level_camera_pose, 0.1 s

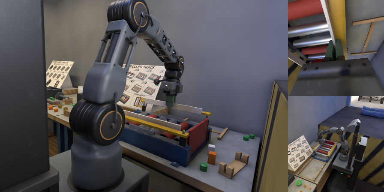R 136 161 783, -1 100 -1, 60 1 80, 6. Base. Camera 299, 1 17 99, 100 -6 0
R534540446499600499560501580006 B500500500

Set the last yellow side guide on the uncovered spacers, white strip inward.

R534542446499600499560501580000
